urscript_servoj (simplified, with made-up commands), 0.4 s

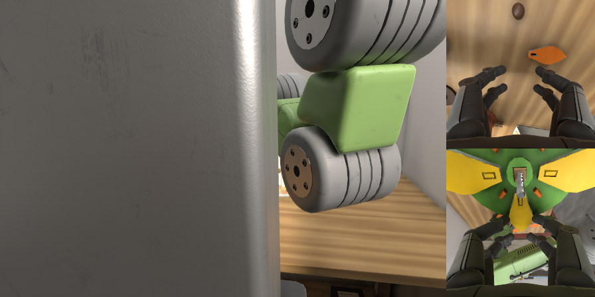R joints -29 10 89 29 135 155 -26, 480 115 278, -1 38 -93, -100 0 1, 35, tips 18 -25 147, 18 27 147, -18 18 145, -18 -19 145. L joints 9 6 62 41 52 -138 -122, 564 275 64, 0 0 -100, 97 26 0, 48, tips 19 32 147, 18 -32 147, -18 -32 146, -18 32 146. Torso joints 610. Base. Camera -217 -128 402, 94 24 -26, 23 -97 -7
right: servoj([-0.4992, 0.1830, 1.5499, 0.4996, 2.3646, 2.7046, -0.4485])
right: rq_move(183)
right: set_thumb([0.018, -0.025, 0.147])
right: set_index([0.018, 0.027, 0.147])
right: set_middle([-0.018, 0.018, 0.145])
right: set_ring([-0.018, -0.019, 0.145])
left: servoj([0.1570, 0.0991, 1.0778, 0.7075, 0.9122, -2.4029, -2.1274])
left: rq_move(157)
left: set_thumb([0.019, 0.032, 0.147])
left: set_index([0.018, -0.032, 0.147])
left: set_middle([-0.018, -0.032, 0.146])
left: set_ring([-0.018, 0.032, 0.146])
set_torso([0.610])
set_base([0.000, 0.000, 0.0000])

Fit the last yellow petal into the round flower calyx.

right: rq_move(173)
right: set_thumb([0.018, -0.026, 0.147])
right: set_index([0.018, 0.030, 0.147])
right: set_middle([-0.018, 0.020, 0.145])
right: set_ring([-0.018, -0.022, 0.145])
left: rq_move(156)
left: set_thumb([0.019, 0.033, 0.147])
left: set_index([0.018, -0.033, 0.147])
left: set_ring([-0.018, 0.032, 0.147])
set_base([0.000, 0.000, 0.0003])
